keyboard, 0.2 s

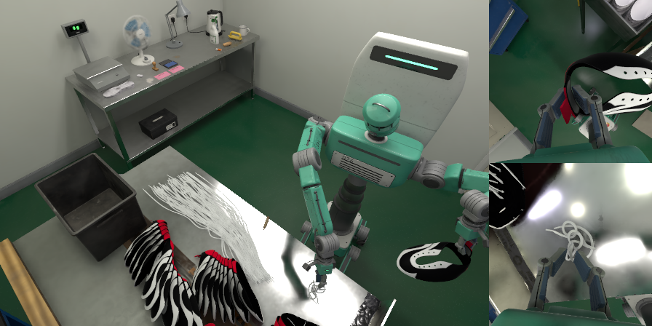R 325 1224 481, -1 94 -34, -12 34 93, 16. L 809 968 500, 18 95 -26, -96 11 -26, 9. Base. Camera 1284, 0 72 70, 100 0 0

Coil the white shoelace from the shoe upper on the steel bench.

R> r23 w9 L> x9
